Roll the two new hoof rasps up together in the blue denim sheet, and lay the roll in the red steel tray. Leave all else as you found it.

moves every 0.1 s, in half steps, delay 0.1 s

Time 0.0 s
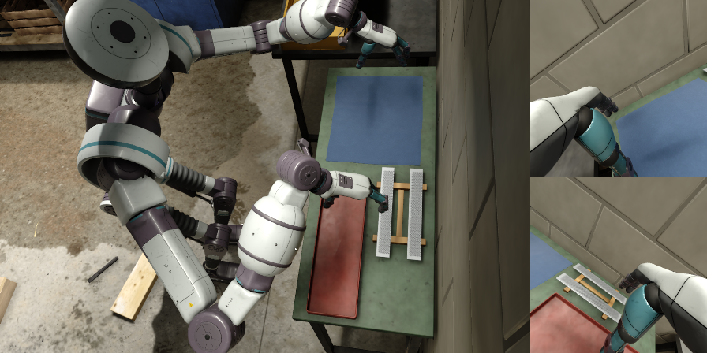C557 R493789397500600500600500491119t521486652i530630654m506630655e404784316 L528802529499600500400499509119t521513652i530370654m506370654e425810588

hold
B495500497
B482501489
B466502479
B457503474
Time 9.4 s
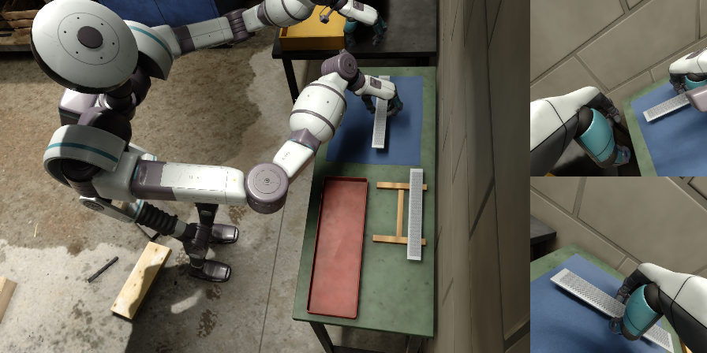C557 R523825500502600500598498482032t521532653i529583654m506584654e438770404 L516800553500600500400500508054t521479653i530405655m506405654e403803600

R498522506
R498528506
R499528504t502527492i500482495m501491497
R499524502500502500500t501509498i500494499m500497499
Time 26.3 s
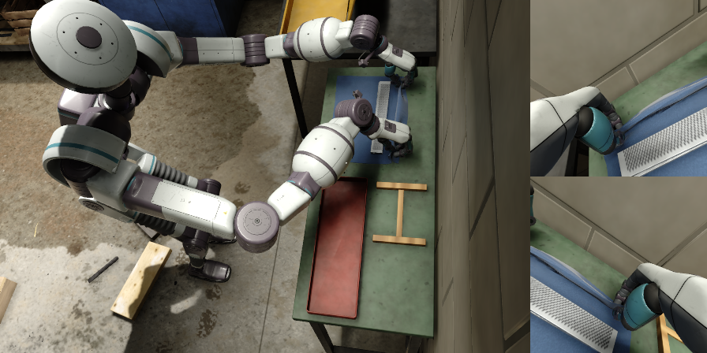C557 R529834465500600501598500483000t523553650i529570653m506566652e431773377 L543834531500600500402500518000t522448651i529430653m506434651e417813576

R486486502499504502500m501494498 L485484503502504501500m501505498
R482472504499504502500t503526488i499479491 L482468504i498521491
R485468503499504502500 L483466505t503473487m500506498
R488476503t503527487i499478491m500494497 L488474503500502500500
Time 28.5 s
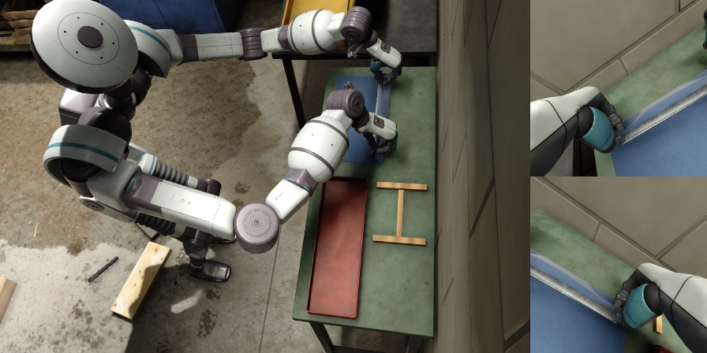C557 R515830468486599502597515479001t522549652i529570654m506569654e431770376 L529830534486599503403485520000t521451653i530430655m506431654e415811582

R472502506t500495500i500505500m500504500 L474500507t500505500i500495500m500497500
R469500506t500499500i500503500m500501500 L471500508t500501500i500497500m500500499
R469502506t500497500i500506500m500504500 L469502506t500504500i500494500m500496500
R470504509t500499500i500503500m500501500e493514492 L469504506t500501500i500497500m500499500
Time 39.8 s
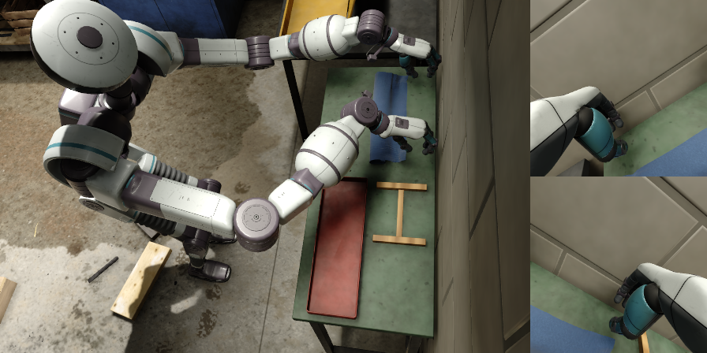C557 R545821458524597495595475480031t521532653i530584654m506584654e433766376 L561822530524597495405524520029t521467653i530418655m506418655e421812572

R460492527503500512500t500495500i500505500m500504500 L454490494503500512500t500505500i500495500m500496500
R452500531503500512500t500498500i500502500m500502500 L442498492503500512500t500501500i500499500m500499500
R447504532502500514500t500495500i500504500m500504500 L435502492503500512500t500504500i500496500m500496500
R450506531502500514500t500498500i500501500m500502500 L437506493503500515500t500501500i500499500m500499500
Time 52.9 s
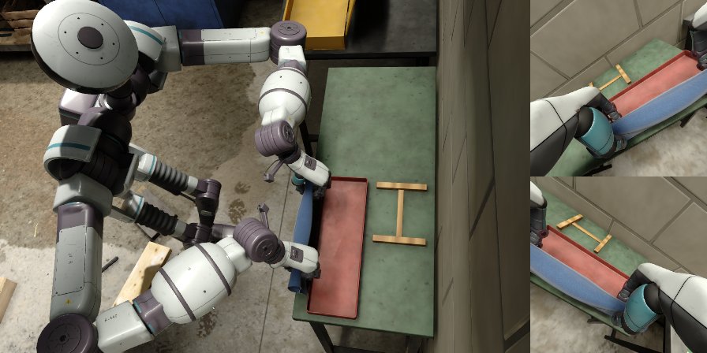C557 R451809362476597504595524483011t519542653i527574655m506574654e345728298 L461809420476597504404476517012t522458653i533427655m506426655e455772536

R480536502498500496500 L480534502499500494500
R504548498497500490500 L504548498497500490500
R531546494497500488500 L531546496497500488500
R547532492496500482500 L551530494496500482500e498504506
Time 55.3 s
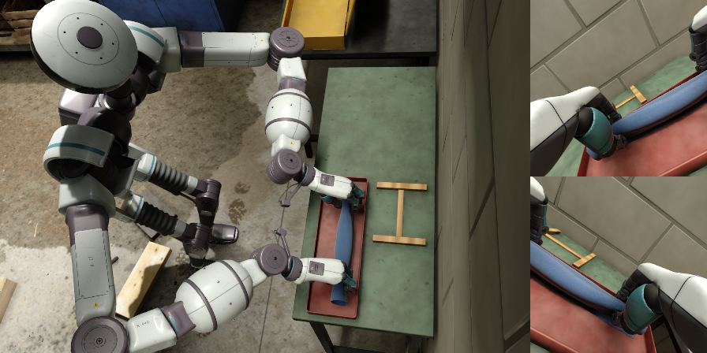C557 R479830357527596495595472484012t521542653i530574655m506574655e353742299 L489830415527596495405528517013t522458654i531426655m506425655e452782538

R490504500t500496500i500503500m500504500 L492506504t500504500i499497500m500497500
R490500500502502501500 L492500504500500503500t500502500i500499500m500499500
R492500501t500494500i501507500m500506500 L492500504t499504499i500496499m500496499
R492498501502500504500t500496500i501503500m500501500 L492502504502498504500t499501499i500499499m500499499
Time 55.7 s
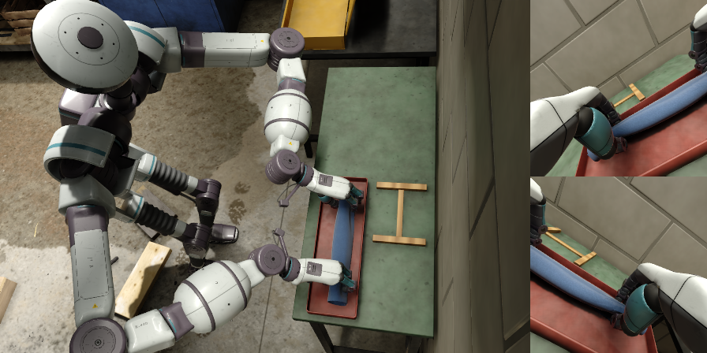C557 R477831357526596495595473483020t521538653i530578655m506579654e352742299 L487831416526596495405526517021t522463654i530422655m506422655e451782539

R493498502501498506500t500494500i500505500m500503500 L492502501501498506500t499503499i500496499m500496499
R494500501501500506500t500495500i500501500 L493500499501500506500t499504500i500496500m500497500e503492500
R493500502501500506500t500495500i500504500m500505500 L493500502502502507500t500507500i500493500m500494500
R493496502502500507500t500498500i500501500m500502500 L493496502501500508500t500506500i500495500
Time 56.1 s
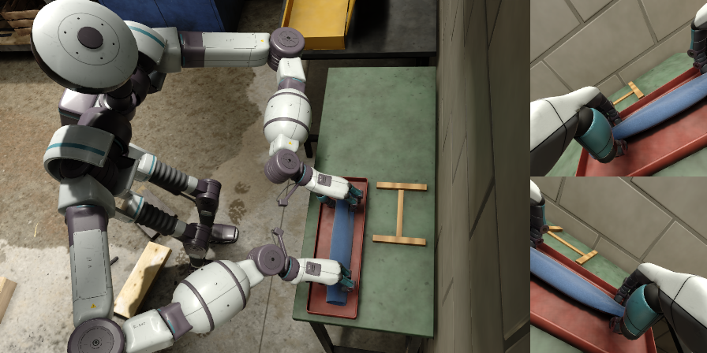C557 R475831357523597496596477483031t521531653i530583655m506582654e351741299 L485832416523597496404523517031t521467653i530416654m506416654e451782539

R494486501501500508500t500496500i500504500m500504500 L494484501501500508500t500509499i500496500m501493499
R497472500501500508500i500502500m500502500e500476500 L496468499501500508500t500506499i500499500
R494454501503500510500t501496500i500505500m500505500 L496452502503500510500t500505500i500496500m500494500
R493436499503500512500t501500500i500502500m500502500 L494438508503500512500t500502501m500498501
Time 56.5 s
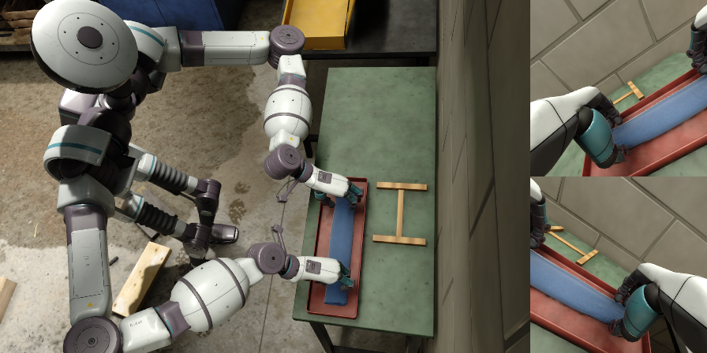C557 R474827358517598497597483483039t521527653i530587655m506587654e351738299 L484827416517599497403517517046t521476652i530412654m506409654e452780539

R486426492501500511500t500498500i500504500m500504500 L489426517501500511500t500502501i500494500m499497501e511460512
R480422484501500508500t500499500i500502500m500502500 L486420524501500508500e511454519
R472422478502500507500t500496500i500505500m500505500 L482420529502500507500t501503500i500495500m500496500e508458522
R472424478502500507500t500499500i500501500m500501500 L482422532t501501500i500499500m500499500e505462522
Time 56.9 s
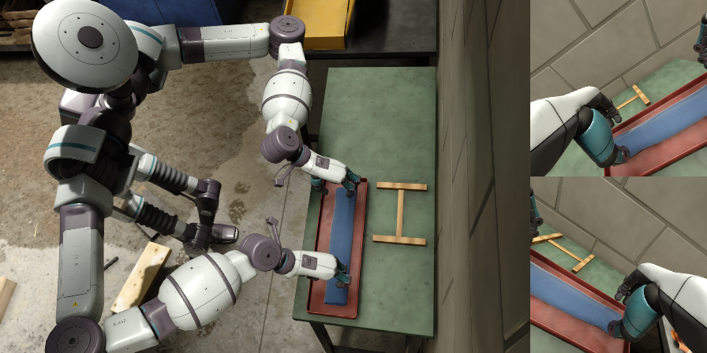C557 R470811355510599498598490482045t522525653i530591655m506591654e345733298 L481811420509600498402510517053t521479653i530406654m506405655e454772541

R478440480t500496500i500503500m500504500 L486440527502500504500t500503500i500497500m500497500e502470520
R486458486500500503500t500494500i500506500m500506500 L491460518t500503500e501478511
R495482493500500503500 L498482509
Lt500501500
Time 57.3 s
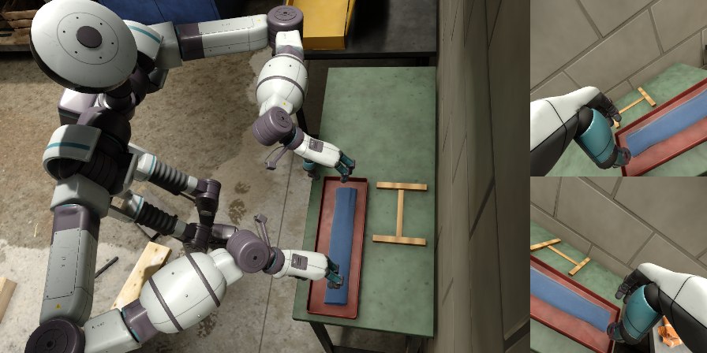C557 R465799352508600499598492482056t521520653i530596655m506597654e337731297 L478799426507600499402508517059t521482653i530402654m506402655e455765545

hold
hold
hold
hold
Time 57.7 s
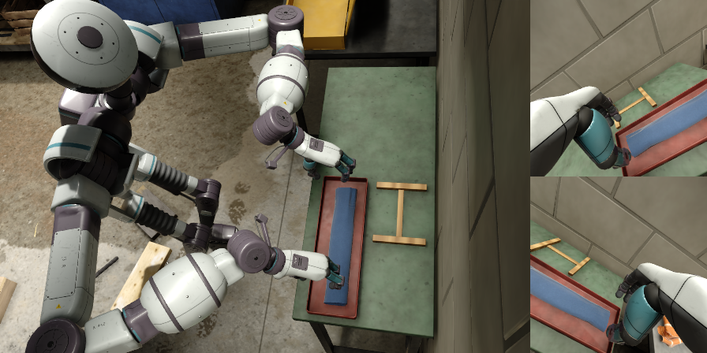C557 R465799351507600499598493482060t521518653i530598655m506598654e337731297 L479799426507600499402507517060t521482653i530402654m506402655e455765545

hold
L500500500
hold
hold
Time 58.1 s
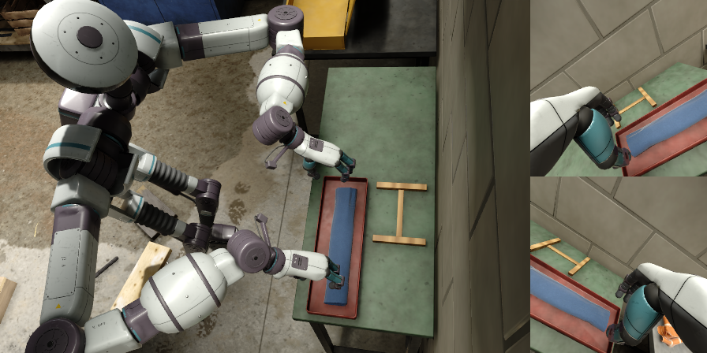C557 R465799351507600499598493482060t521518653i530598655m506598654e337731297 L479799426507600499402507517060t521482653i530402654m506402655e455765545

hold
hold
hold
hold
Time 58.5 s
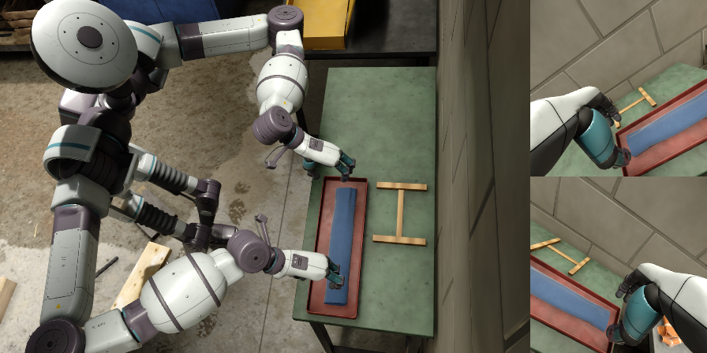C557 R465799351507600499598493482060t521518653i530598655m506598654e337731297 L478799426507600499402507517060t521482653i530402654m506402655e455765545

done
